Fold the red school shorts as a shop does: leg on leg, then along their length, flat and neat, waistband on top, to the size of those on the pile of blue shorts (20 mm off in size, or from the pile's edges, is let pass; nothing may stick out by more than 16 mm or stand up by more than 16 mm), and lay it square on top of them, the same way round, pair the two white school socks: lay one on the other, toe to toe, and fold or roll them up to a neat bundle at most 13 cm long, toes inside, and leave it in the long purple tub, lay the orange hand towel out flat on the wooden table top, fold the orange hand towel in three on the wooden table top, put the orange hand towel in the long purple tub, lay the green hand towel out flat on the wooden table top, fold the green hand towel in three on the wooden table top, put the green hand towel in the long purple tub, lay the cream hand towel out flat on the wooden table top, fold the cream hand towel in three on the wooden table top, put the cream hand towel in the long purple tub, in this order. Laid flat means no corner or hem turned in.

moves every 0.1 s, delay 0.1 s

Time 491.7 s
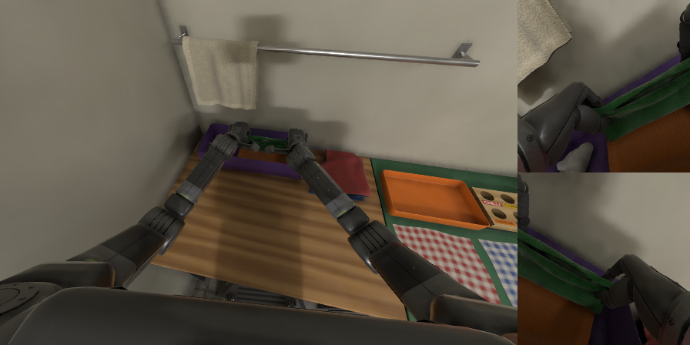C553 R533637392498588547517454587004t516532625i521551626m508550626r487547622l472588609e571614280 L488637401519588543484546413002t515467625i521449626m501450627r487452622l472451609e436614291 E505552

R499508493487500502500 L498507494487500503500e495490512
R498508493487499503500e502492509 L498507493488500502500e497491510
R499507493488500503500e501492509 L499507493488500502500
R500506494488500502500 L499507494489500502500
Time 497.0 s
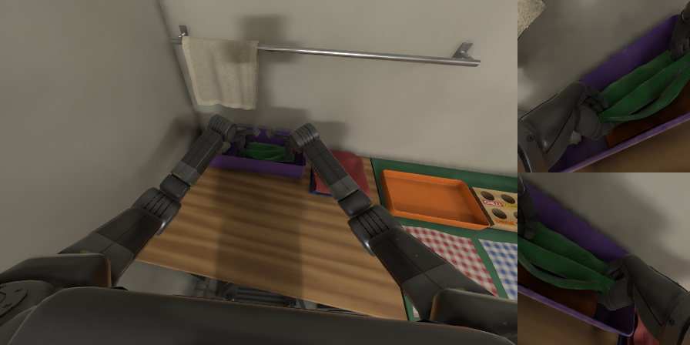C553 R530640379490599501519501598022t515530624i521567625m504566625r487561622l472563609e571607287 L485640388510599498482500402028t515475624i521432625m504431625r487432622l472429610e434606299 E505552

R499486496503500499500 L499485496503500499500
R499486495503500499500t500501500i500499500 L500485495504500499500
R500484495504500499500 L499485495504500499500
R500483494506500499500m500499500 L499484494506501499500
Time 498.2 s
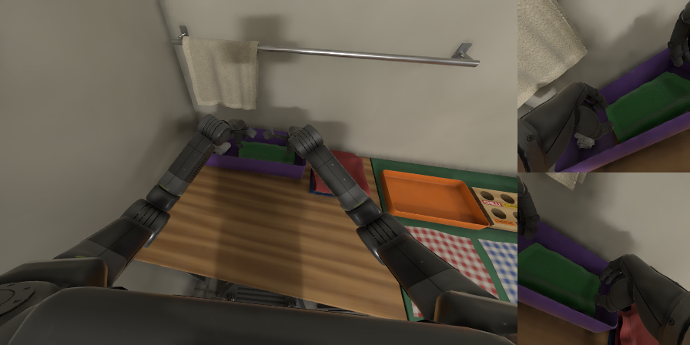C553 R529625376493597522519479596028t515525624i521569625m504569625r487569622l472571609e576610283 L484625384514597519482521404028t515475624i521432625m504431625r487432622l472429610e427610294 E505552

hold
hold
Le505503499
Le516509494
Le527514490
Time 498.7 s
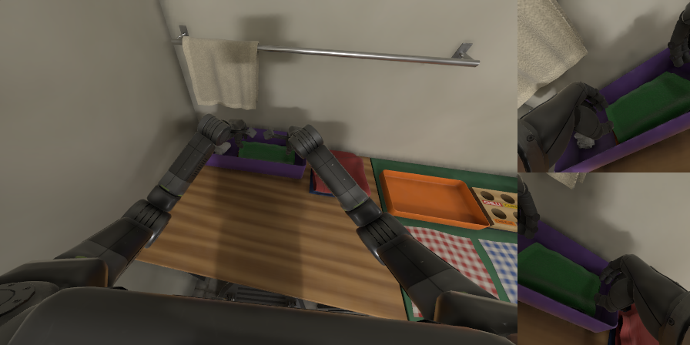C553 R529625375493597522519479596028t515525624i521569625m504569625r487569622l472571609e576610283 L484625384514597519482521404028t515475624i521432625m504431625r487432622l472429610e430612293 E505552

Le533515489
Le534513490
Le536510490
Le531506492
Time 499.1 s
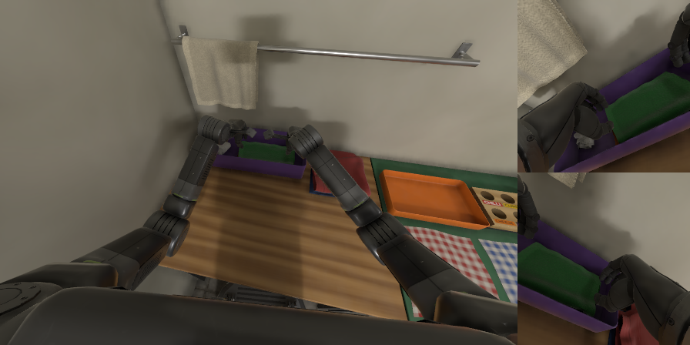C553 R529625375493597522519480596028t515525624i521569625m504569625r487569622l472571609e576610283 L484625384514597518482521404028t515475624i521432625m504431625r487432622l472429610e440616289 E505552

hold
hold
hold
R499496498501497497500t500498500i500502500m500502500r500502500l500502500 L499496499502502502500t500503500i500497500m500498500r501497500l500497500
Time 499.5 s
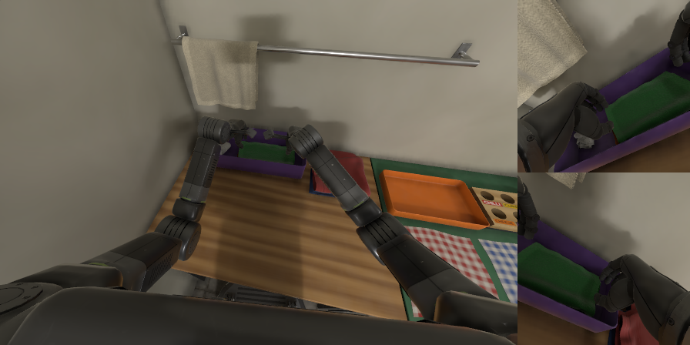C553 R529625376493597522519479596028t515525624i521569625m504569625r487569622l472571609e576610283 L484625384514597518482521404028t515475624i521432625m504431625r487432622l472429610e447618287 E505552

R498493497503495494500t500492500i500507500m500507500r500508500l500508500 L500493499504504505500t500508500i500492500m500492500r501491500l500491500e489499503
R496491497504494492500t500492500i500508500m500508500r500508500l500508500 L500490499506506506500t500508500i500492500e481497505
R495491497504493490500 L499490499507507507500e475495506
R495489496504492489500t500497500 L499489499508508508500e473493506
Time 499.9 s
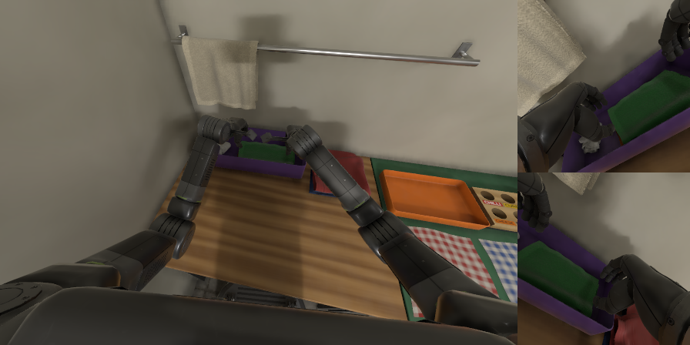C553 R528622375501596526508474596043t515518624i521576625m504576625r487576622l472579609e577608284 L484622385508597525472526407043t515482624i521424625m504424625r488423622l472421610e441617288 E505552

R495489496504491488500 L499490499508508509500e474492507
R495489496504491487500 L499490499508508511500e480493505
R495491497504491486500 L500491499509509512500
R495492497504490485500 L500492499509509512500
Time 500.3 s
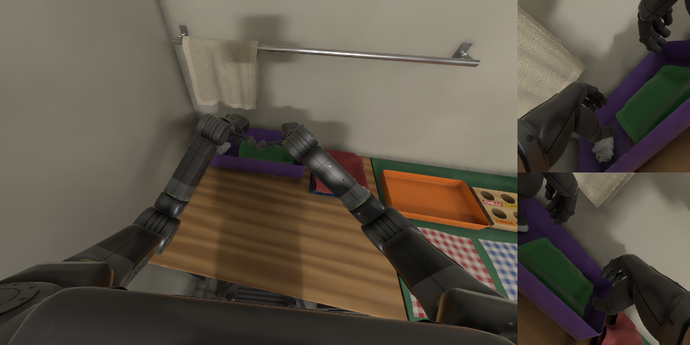C553 R527618374516593533491468594045t515517625i521577625m504577625r487577622l472579609e579606286 L483618385497593536457531415045t515483624i521423625m504423625r488423622l472421610e432614290 E505552

R495493497503490485500 L500493498509509513500
R495494498503490485500 L499493498509509514500
R495494498503490484500 L499494499508509514500
R495495498503491484500 L499495499508508514500
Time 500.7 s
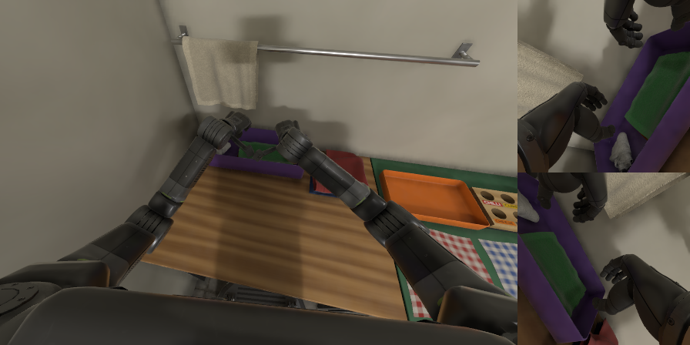C553 R526616374529587539473468591045t515517625i521577625m504577625r487577622l472579609e580604288 L482616385486587547443532424045t515483624i521423625m504423625r488423622l472421610e429613291 E505552

R496495498504491484500 L500495499508508514500
R496496498503491484500 L500496499509508514500
R496496498503491484500 L499496499509508514500
R496496498503492484500 L499496498508508515500
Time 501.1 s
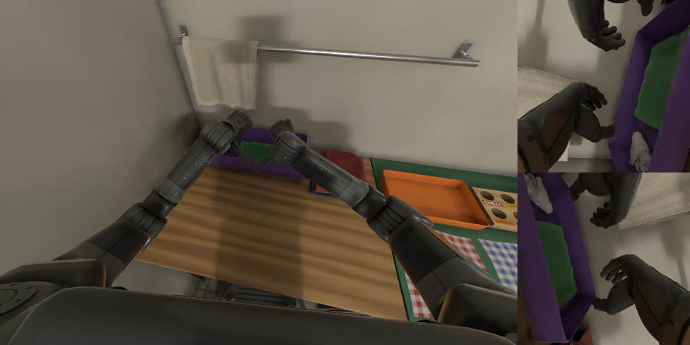C553 R524614374543577548454473585045t515517625i521577625m504577625r487577622l472579609e581601290 L482614386475577559429527435045t515483624i521423625m504423625r488423622l472421610e425611292 E505552

R496497497503492483500e502490507 L499496499508507515500
R497496498503492483500 L499496499508507515500
R497497498502492483500 L500497499508507516500
R497498498502492483500 L500498498507506516500
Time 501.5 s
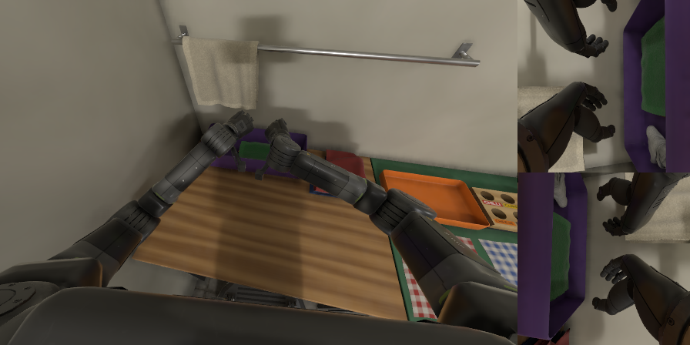C553 R523612373555561557438485577045t515517625i521577625m504577625r487577622l472579609e582596293 L481612386466561572416515447045t515483624i521423625m504423625r488423622l472421610e420609292 E505552

R497498498502493483500 L500498498507506516500
R497498499502493483500 L499498499507506515500
R497499498502493483500 L499498499507506515500
R498499498501494484500 L499500499506506514500
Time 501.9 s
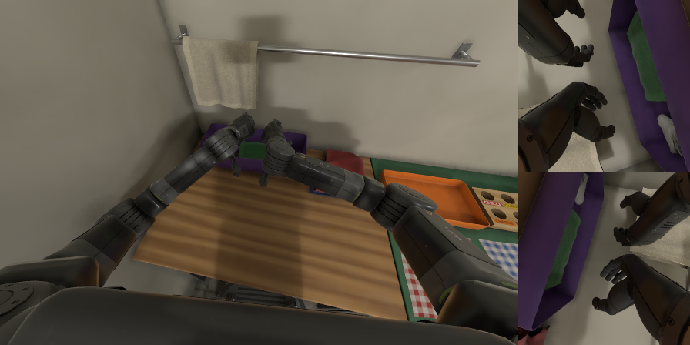C553 R522612373562545565428500569045t515517625i521577625m504577625r487577622l472579609e581594295 L480611386461545580410501456045t515483624i521423625m504423625r488423622l472421610e417607293 E505552

R499499499501494486500 L499499499505505514500
R499499499501495487500 L499500499505504513500
R500500499501495488500 L500499499504504512500
R499500499501496489500 L500500499503503510500
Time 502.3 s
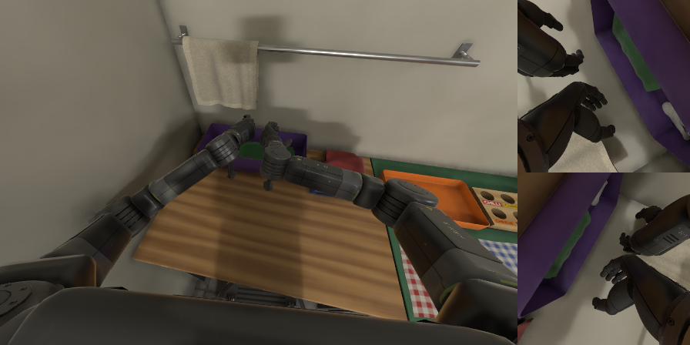C553 R521611374564532570424513564045t515517625i521577625m504577625r487577622l472579609e581591297 L480611386459532586409486461045t515483624i521423625m504423625r488423622l472421610e415605294 E505552

R500500499500497491500e500493504 L500499499503502508500
R500499499500498495500 L500500499502502505500
hold
R500499498
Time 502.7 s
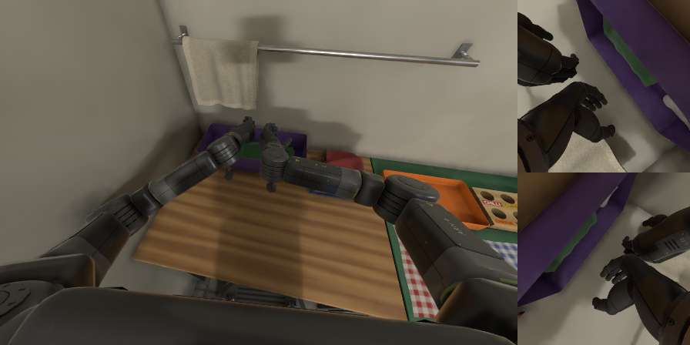C553 R521611374564526572424520561045t515517625i521577625m504577625r487577622l472579609e581590298 L480611387459526588409480463045t515483624i521423625m504423625r488423622l472421610e415604294 E505552

hold
hold
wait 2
Le507510494
Le516520488
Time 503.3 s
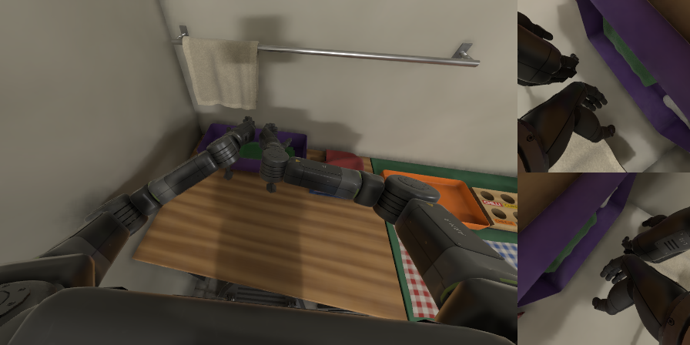C553 R521611374564526572423519561045t515517625i521577625m504577625r487577622l472579609e581590298 L480611387459526587409480463045t515483624i521423625m504423625r488423622l472421610e415604294 E505552

Le521524484
Le524523483
Le526522483
Le527520484
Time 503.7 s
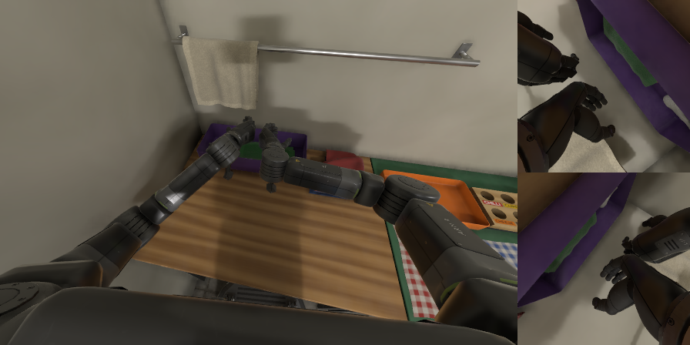C553 R521611374564526572423519561045t515517625i521577625m504577625r487577622l472579609e581590298 L480611387459526587409480464045t515483624i521423625m504423625r488423622l472421610e422613288 E505552

hold
Le510506495
hold
hold
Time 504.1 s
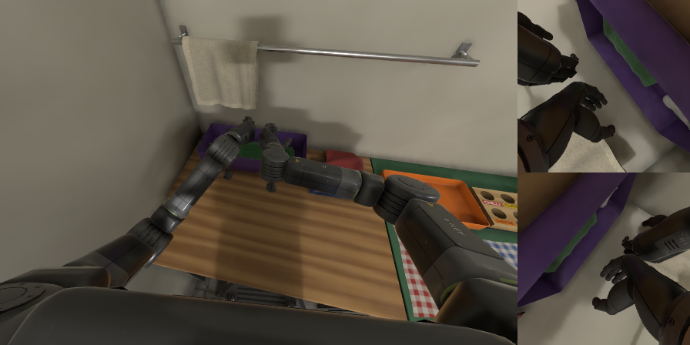C553 R521611374564526572423519561045t515517625i521577625m504577625r487577622l472579609e581590298 L480611387459526587409480463045t515483624i521423625m504423625r488423622l472421610e429618284 E505552

hold
Le505502498
Le516508492
Le526512487
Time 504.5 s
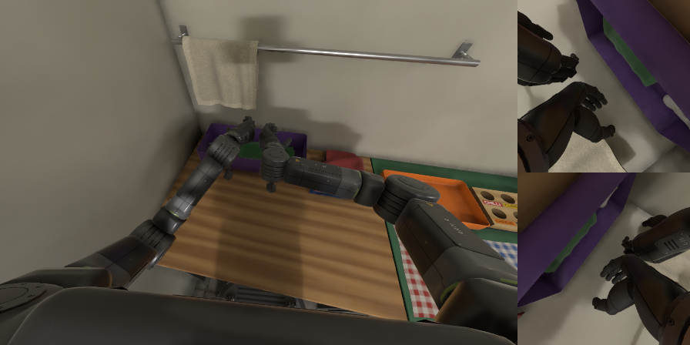C553 R521611374564526572423519561045t515517625i521577625m504577625r487577622l472579609e581590298 L480611387459526587409480463045t515483624i521423625m504423625r488423622l472421610e432620282 E505552

Le530512486
Le531510486
Le526507489
hold
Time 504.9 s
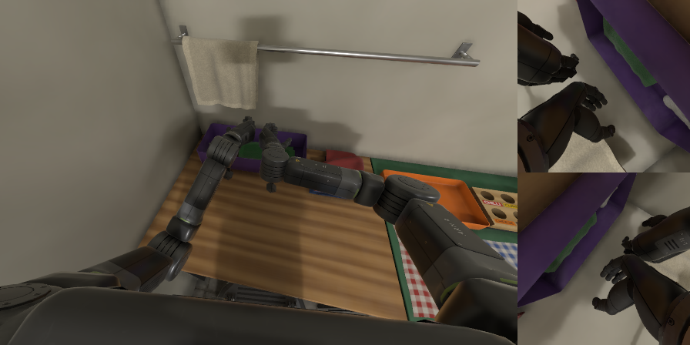C553 R521611374564526572423519561045t515517625i521577625m504577625r487577622l472579609e581590298 L480611387459526587409480464045t515483624i521423625m504423625r488423622l472421610e441624278 E505552

hold
R500499499500500499500
R499499499500499497500 L500499499501500503500
R499499499500498495500 L500499499502501505500e489498503
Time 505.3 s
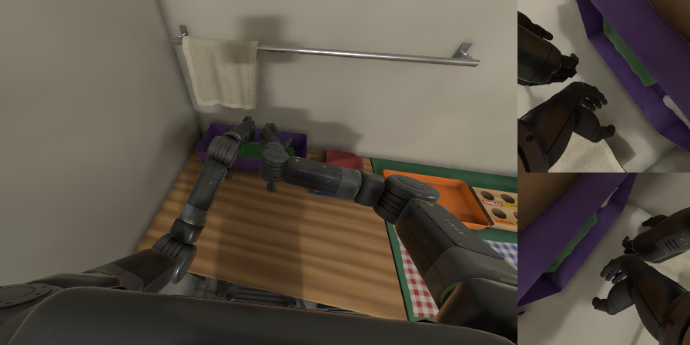C553 R521611374564526572424520561045t515517625i521577625m504577625r487577622l472579609e581590298 L480611387459526587409480463045t515483624i521423625m504423625r488423622l472421610e445624276 E505552

R499499499501498493500 L500499499503502507500
R499500499501497491500 L499499499503503508500e481496505
R498499499501497490500 L499499499503503509500e478494507
R498499499501496490500 L497499499504503510500e476493508
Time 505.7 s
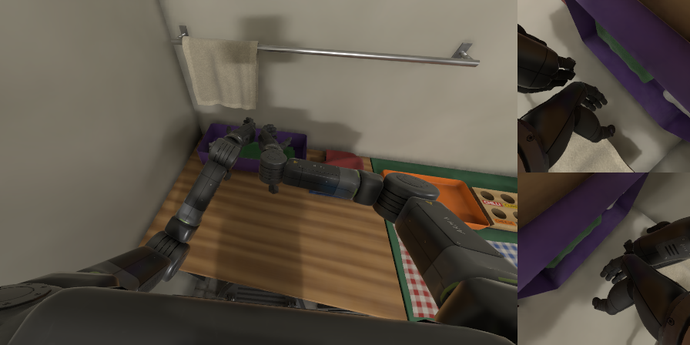C553 R521611374564518575424528559045t515517625i521577625m504577625r487577622l472579609e581589299 L480611387459518590411472465045t515483624i521423625m504423625r488423622l472421610e440624277 E505552

R497499500501496490500 L497499499505503511500
R497499500501496489500 L497499499505503511500
R496498500501496488500 L497498500505502512500e495500499
R496498500502496487500 L496499500505502512500
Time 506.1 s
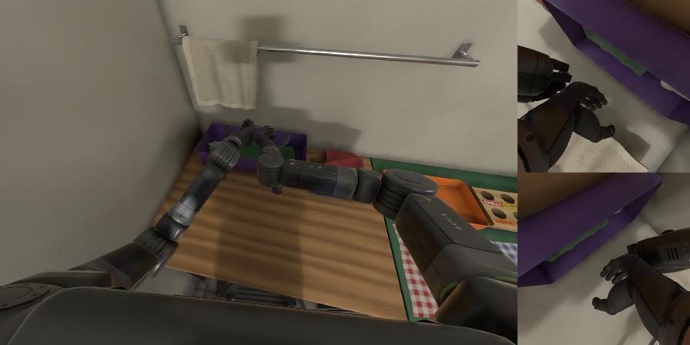C553 R519610374561506579426540554045t515517625i521577625m504577625r487577622l472579609e579586300 L478610387461504592415459466045t515483624i521423625m504423625r488423622l472421610e432622279 E505552

R496499500503496486500 L495500500505502513500
R495499500503496485500 L493499500506502513500
R493498501503496485500 L492498501507502514500
R492497501503496485500 L492498501507501514500
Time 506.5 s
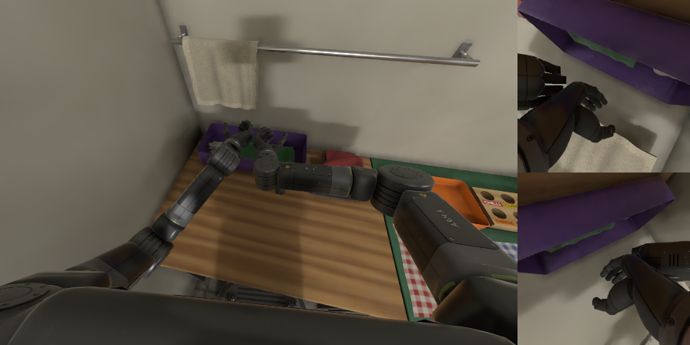C553 R517610375556490582433553552045t515517625i521577625m504577625r487577622l472579609e577585302 L476610387465489593423446465045t515483624i521423625m504423625r488423622l472421610e428621279 E505552

R492498501504496485500 L491498501507501514500
R492498502504496485500e490493506 L491498501507500515500
R492497502504496485500e489492506 L490499501507500515500
R491496502505497484500 L490498502508499515500
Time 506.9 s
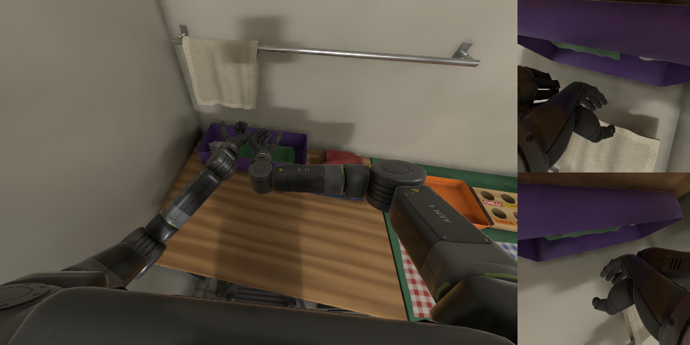C553 R513608376548474584443564552045t515517625i521577625m504577625r487577622l472579609e573582304 L472609388469473591436435459045t515483624i521423625m504423625r488423622l472421610e424620278 E505552

R490497502505497484500 L488497502508499515500
R490497503505497484500 L488497502507499515500
R490497503505497484500 L488496502507498515500
R491497503505498486500 L489497502507498514500
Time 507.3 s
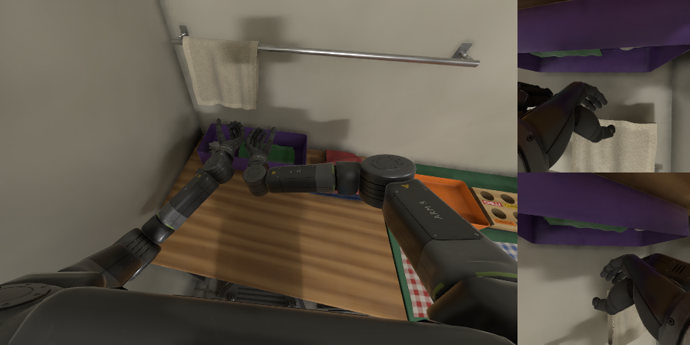C553 R509607377538460583455571555045t515517625i521577625m504577625r487577622l472579609e569581305 L468608389474459588449429452045t515483624i521423625m504423625r488423622l472421610e422620277 E505552

R495498501503499491500 L493498501504499509500
R499498500
hold
hold
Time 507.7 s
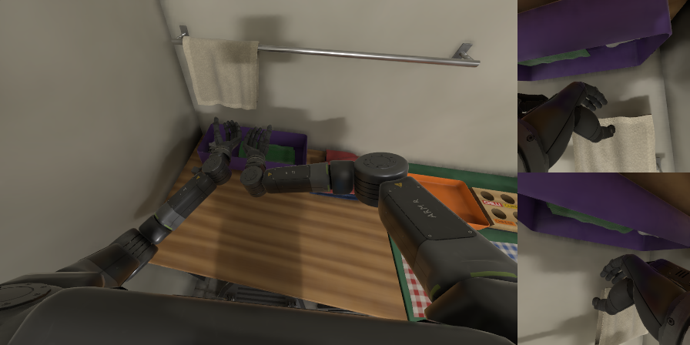C553 R506606378532453582462573556045t515517625i521577625m504577625r487577622l472579609e566580306 L465607390478453585457426448045t515483624i521423625m504423625r488423622l472421610e420619277 E505552

hold
hold
Le506504497
Le515509492
L502499499501500500500e523514487
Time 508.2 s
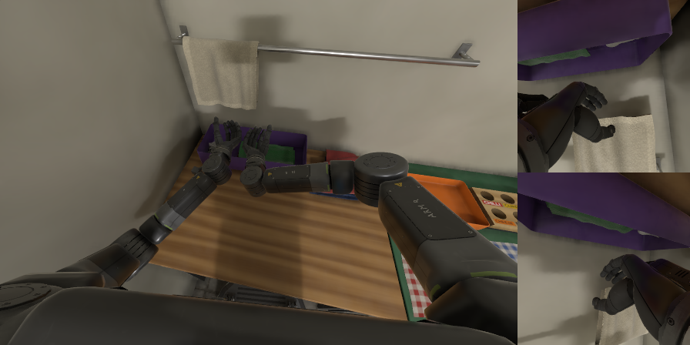C553 R506606378532453582462573556045t515517625i521577625m504577625r487577622l472579609e566580306 L465607390477453585457426448045t515483624i521423625m504423625r488423622l472421610e421620277 E505552

Le527514485
Le529513485
Le528510487
Le521507491
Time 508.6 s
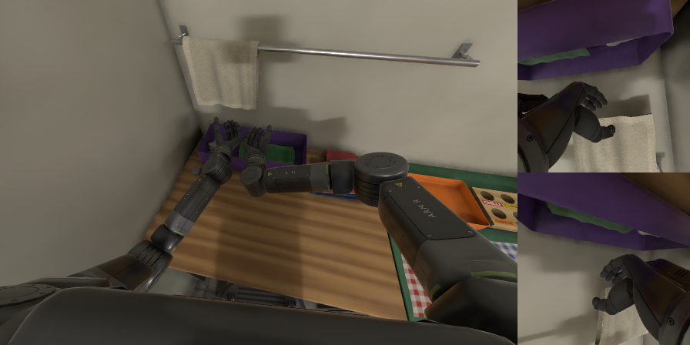C553 R506606378532453582462573556045t515517625i521577625m504577625r487577622l472579609e566580306 L465607390478452585457427447045t515483624i521423625m504423625r488423622l472421610e434626270 E505552

hold
hold
L500498499
hold
hold
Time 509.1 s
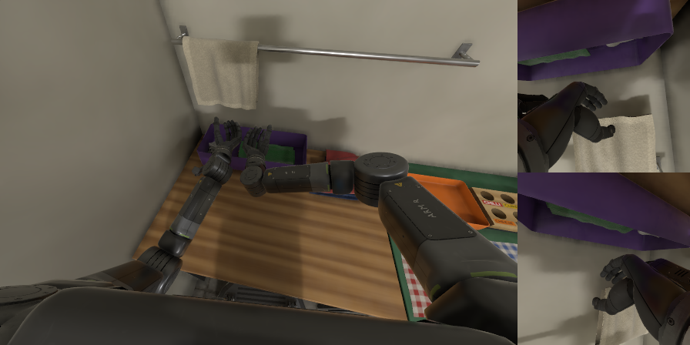C553 R506606378532453582462573556045t515517625i521577625m504577625r487577622l472579609e566580306 L465607390477452585457427447045t515483624i521423625m504423625r488423622l472421610e436627269 E505552

R497498500503499494500 L495498500502498506500e495499502
R492497502505499488500 L490497502505497511500e489497503
R489496504506499486500 L486497503507497514500e486496504
R489496506506499487500 L485497504507497513500e488496504
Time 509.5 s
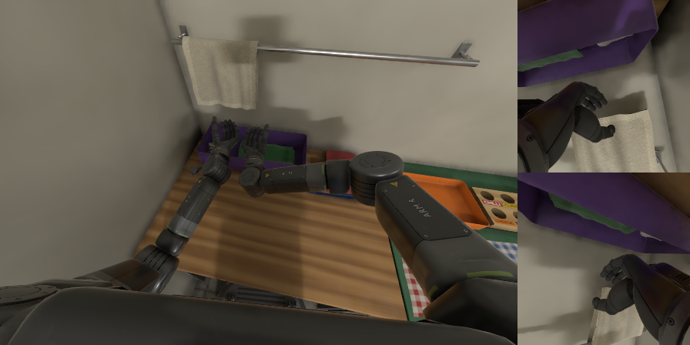C553 R503606379525445580471574560045t515517625i521577625m504577625r487577622l472579609e562580307 L462606391481445581468425442045t515483624i521423625m504423625r488423622l472421610e432626270 E505552

R488496506506499487500 L483497504507495512500e493498503
R488495506506500488500 L483495505507495511500e500500502
R488495507507500489500e485509497 L483496505506495511500
R488495507507500489500e488514494 L483496505506495511500
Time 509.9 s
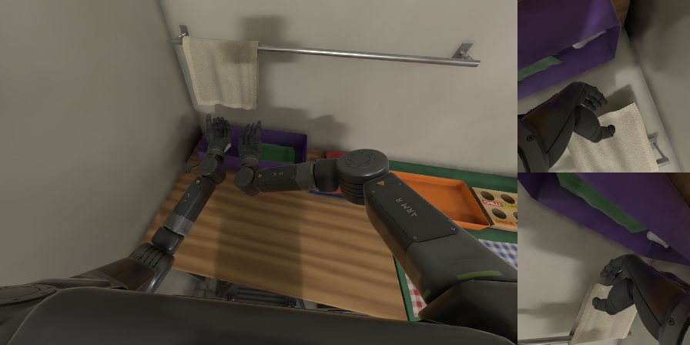C553 R498603382514435574484573567045t515517625i521577625m504577625r487577622l472579609e556580307 L455604393486435574485427433045t515483624i521423625m504423625r488423622l472421610e431626270 E505552

R489496507506500490500e488514493 L484496505506494510500
R490496507506500491500e487511494 L485496505506495509500
R490497506505500492500e486509495 L486496504505495508500
R491497505505500493500e486508496 L486496504504495508500
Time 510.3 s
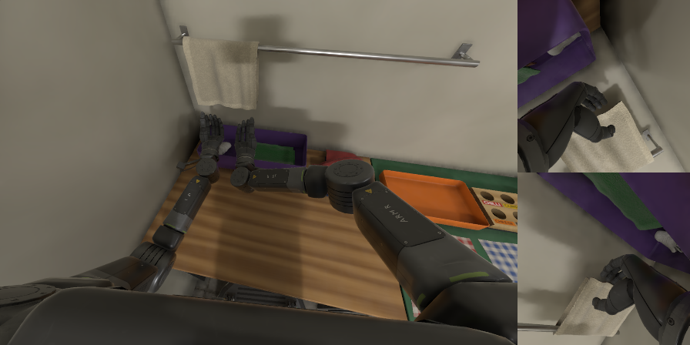C553 R493602385506428569492569572045t515517625i521577625m504577625r487577622l472579609e551585305 L449603395490428568498431427045t515483624i521423625m504423625r488423622l472421610e432625271 E505552

R491496505505500494500e487506496 L488496503504495507500
R493496504504501495500e488505496 L490497503504496506500
R496497502502501497500e492503497 L495497501
hold
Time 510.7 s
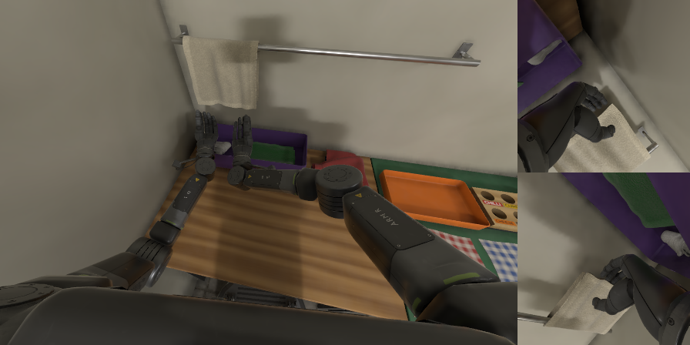C553 R489601387500423564499564576045t515517625i521577625m504577625r487577622l472579609e546587303 L444602397493423564509436424045t515483624i521423625m504423625r488423622l472421610e430624274 E505552

hold
L501499499
hold
hold
hold
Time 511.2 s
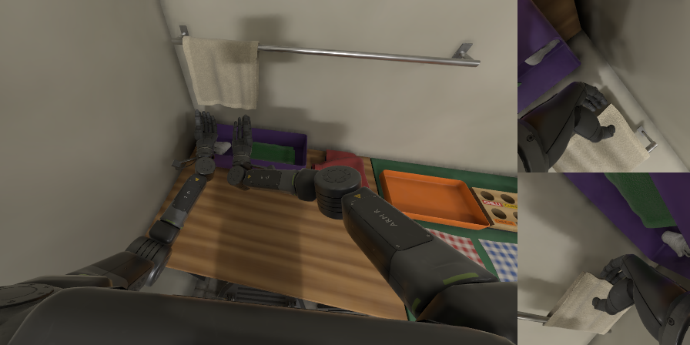C553 R489601387500424564499564576045t515517625i521577625m504577625r487577622l472579609e545588302 L444602397493423564509436424045t515483624i521423625m504423625r488423622l472421610e429624274 E505552

L502498499
hold
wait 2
R502499502 L501499502
R503499506e498503498 L502499506
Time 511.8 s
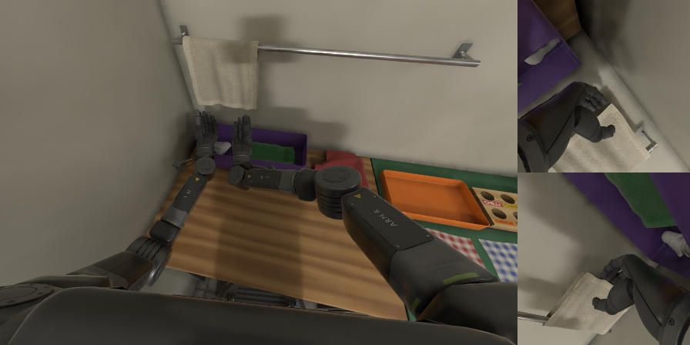C553 R489601387500424564499564576045t515517625i521577625m504577625r487577622l472579609e545588302 L444602397493423564509436424045t515483624i521423625m504423625r488423622l472421610e430624274 E505552

R504499509e497504497 L503498510
R504499511e496504497 L504498511
R504498512e495503497 L503498512
R504499511e495502498 L503499511
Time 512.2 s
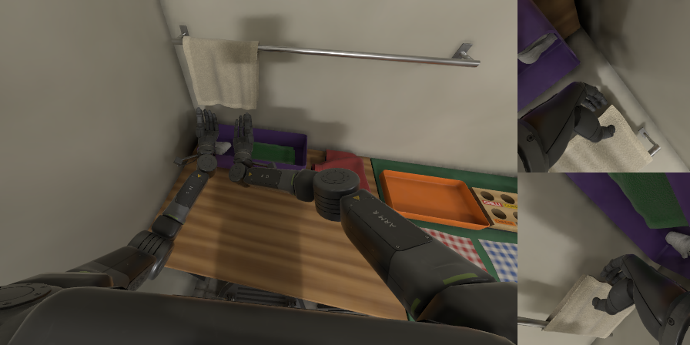C553 R490601391500423564499564577045t515517625i521577625m504577625r487577622l472579609e544589302 L445602400492423564509436424045t515483624i521423625m504423625r488423622l472421610e431622278 E505552

R504498510e495501498 L503497511
R504498509e494501498 L503498510
R503498508e494502496 L503497508
R502497506e496502497 L503497506
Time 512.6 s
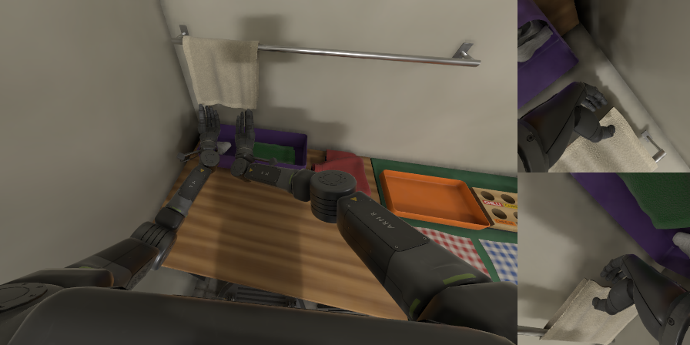C553 R492601396500423564499564577045t515517625i521577625m504577625r487577622l472579609e541590300 L446602406492423564509436424045t515483624i521423625m504423625r488423622l472421610e432619284 E505552

R502494504e498501499 L502495504
R503492503e502499501 L502492503
R502490502e503498501 L501489502
R502489501e504497502 L502489501
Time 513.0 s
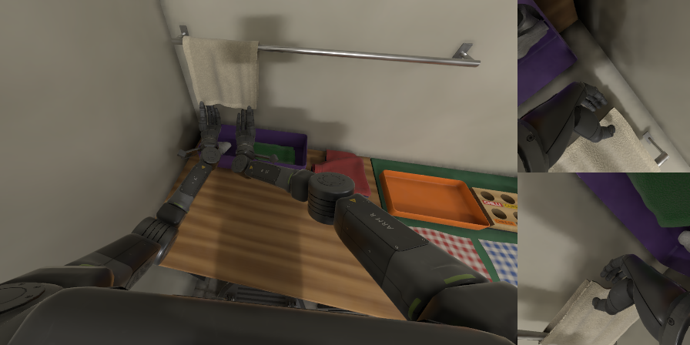C553 R492599398500424564499564576045t515517625i521577625m504577625r487577622l472579609e542590300 L447600408493423564509436424045t515483624i521423625m504423625r488423622l472421610e433618285 E505552

R501489500 L501490500
R501490499 L501492499
hold
L501497499
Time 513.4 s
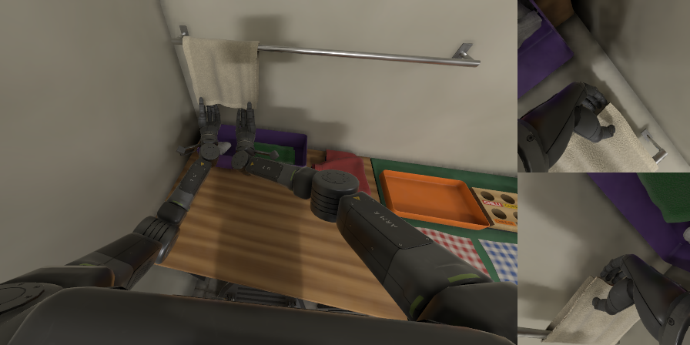C553 R492595399500424564499564576045t515517625i521577625m504577625r487577622l472579609e543589301 L447597409492423564509436424045t515483624i521423625m504423625r488423622l472421610e434618285 E505552

hold
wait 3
R502498498
hold
hold
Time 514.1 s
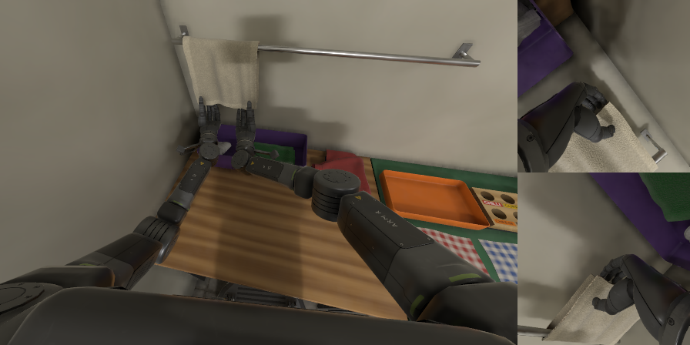C553 R492595399500424564499564576045t515517625i521577625m504577625r487577622l472579609e544589301 L447597409492423564509436424045t515483624i521423625m504423625r488423622l472421610e434618285 E505552

hold
Rt500504500i500498500m500497500r500497500l500498500 L501498498t500497500i500502500m500503500r500504500l500502500
R500498498t500506500i500496500m500495500r500494500l500496500 L501498497t500494500i500504500m500505500r500506500l500504500
R500498497t500506500i500496500m500495500l500496500 L500497497i500504500
R500498496t500505500i500496500m500495500r500494500l500495500 L500497497t500495500i500504500m500505500r500506499l500504500
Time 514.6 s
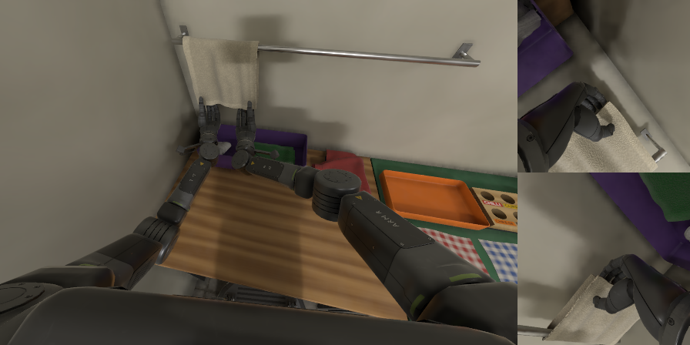C553 R492595398500423564499564576036t515522625i521574625m504573625r487572622l472576609e544589301 L447596408493423564509436424036t515478624i521427625m504428625r488428622l472424610e434618285 E505552

R501498497t500504500i500496500m500495500r500494500l500495500 L500497497t500496500i500504500m500505500r500506500l500504500
R501498497t500504500i500496500m500495500r500494500l500495500 L501498497t500496500i500504500m500505500r500506500l500504500
R501498497t500504500i500496500m500495500r500494500l501495500 L501497497t500496500i500504500m500505500r500505500l500505500
R501498497t500505500i500496500m500495500r500494500l501495500 L501497497t500496500i500504500m500505500r500506500l500505500
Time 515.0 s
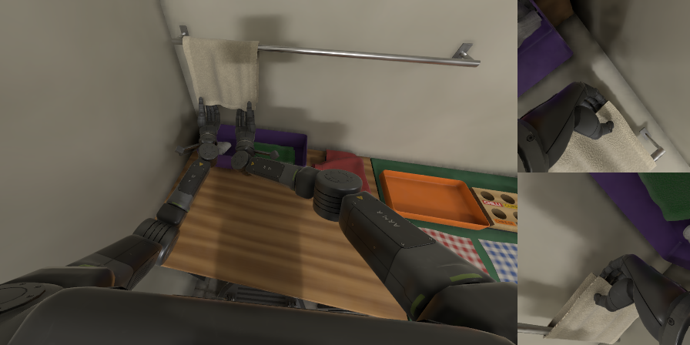C553 R492595398500424564499564576027t515526625i521569625m504567626r487566622l472570609e545589301 L447596407493423564509436424028t515475624i521431625m504433625r488434622l472428610e434619284 E505552

R500498497t500505500i500496500m500495500r500494500l500495500 L500497497t500496500i500504500m500505500r500505500l501506500
R500497497t500505500i500496500m500495500r500494500l500495500 L500498497t500496500i500504500m500505500r500505500l501506500
R500498497t500505500i500496500m500494500r500494500l500495500 L500498497t500496500i500504500m500505500r500506500l500506500
R501498497t500505500i500496500m500494500r500494500l500494500 L500498497t500496500i500504500m500505500r500505500l500506500
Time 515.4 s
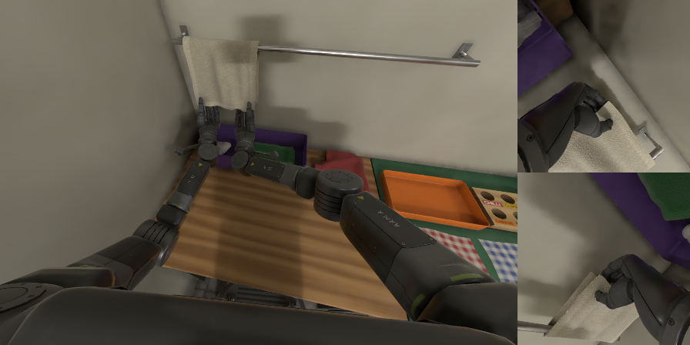C553 R492594397500424564499564576015t515532625i521564625m504560626r487557622l472563609e545589302 L446596407493423564509436424016t515469624i521436625m504440625r488441622l473436610e434619284 E505552

R501498497t500505500i500496501m500494500r500494500l500494500 L501497497t500495500i500504500m500505500r500506500l500506500
R501498497t500505500i500496501m500494500r500494500l500494500 L501497497t500495500i500504500m500505500r500506500l500506500
R500498497t500505500i500495500m500494500r500494499l500494500 L501497497t500495500i500504500m500505500r500506500l500506500
R500498497t500505499i500492499m500494499r500495499l500494500 L500498497t500495500i500504500m500505500r500506500l500506500
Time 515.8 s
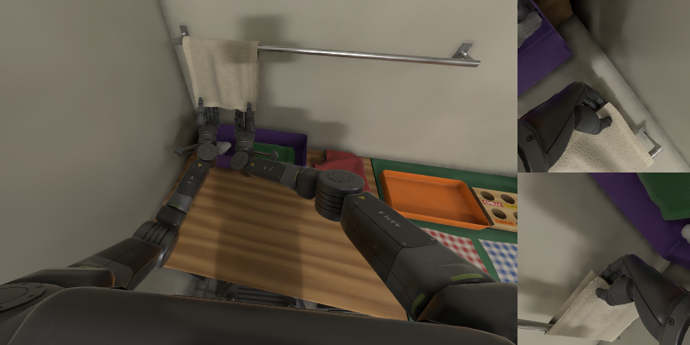C553 R492594396500424564499564576004t515537625i521560626m504554626r487551622l472557609e546589302 L446595406492423564509436424006t515464625i521441625m504445625r488448622l472443610e433619283 E505552

Rt500506499i500493499m500494499l500494500 Lt499495500i500504500m500505500l500506500
Rt500508499i500493499m500494499l501495500 L501498498t500494500i500505500m500506500l500506499
Rt500503499i500493499 Lt500492499i500505500m500506499
Ri500493499m500497498 Lt500494499i500506499
